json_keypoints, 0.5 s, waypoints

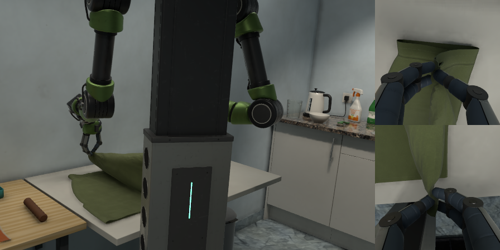R 199 -20 206, 0 0 -100, 47 -88 0, 0, tips 0 -12 144, 12 0 145, -12 1 145. L 552 227 116, 0 0 -100, 47 -88 0, 0, tips 0 2 143, 12 -12 145, -12 -13 146. Base. Camera -1155 361 605, 93 -32 -20, -31 -95 6
{"right": {"points": [199.3, -20.6, 326.5, 194.6, -11.5, 206.5, 204.1, -29.1, 206.5], "thumb": [0.0, -11.9, 143.7], "index": [11.5, 0.5, 144.8], "middle": [-11.5, 1.0, 145.0]}, "left": {"points": [552.5, 226.7, 236.3, 557.2, 217.7, 116.3, 547.8, 235.3, 116.3], "thumb": [0.0, 2.3, 142.6], "index": [11.5, -11.9, 145.4], "middle": [-11.5, -13.0, 145.7]}, "base": [0.0, 0.0, 0.000]}

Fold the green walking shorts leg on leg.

{"right": {"points": [184.3, 10.4, 317.9, 180.9, 17.0, 197.7, 190.4, -0.6, 198.2], "thumb": [0.0, 15.0, 128.0], "index": [11.5, -20.3, 132.3], "middle": [-11.5, -19.1, 132.5]}, "left": {"points": [547.4, 238.1, 231.2, 555.1, 223.9, 111.9, 545.7, 241.5, 110.8], "thumb": [0.0, -21.8, 126.3], "index": [11.5, 10.5, 135.2], "middle": [-11.5, 8.8, 135.3]}, "base": [0.0, 0.1, 0.000]}
